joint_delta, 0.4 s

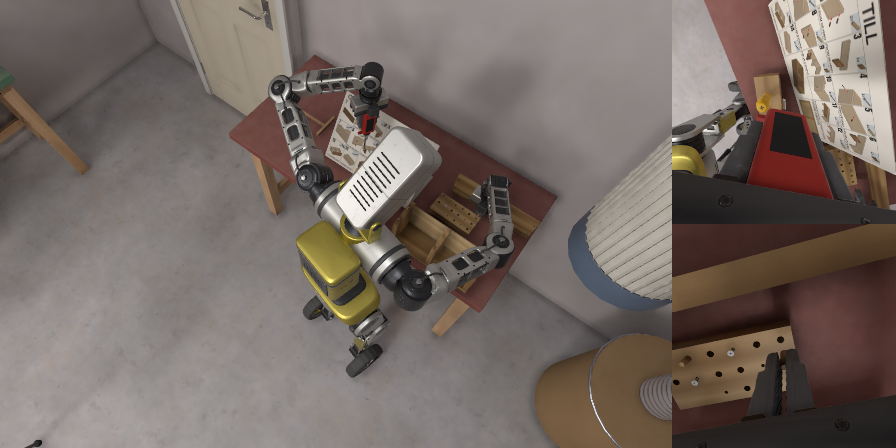R joints 80 13 -100 55 -91 74 29, 558 -101 88, 1 0 -100, 23 -97 1, 6. L joints 131 71 -100 117 116 -111 123, 326 308 400, -2 2 -100, 96 -29 -2, 42. Torso joints 477. Base. Camera -313 -388 1580, 25 35 -90, 79 -61 -2

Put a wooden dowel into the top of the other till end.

R604647528734531591497494 L501499501499501499501490 B500500500
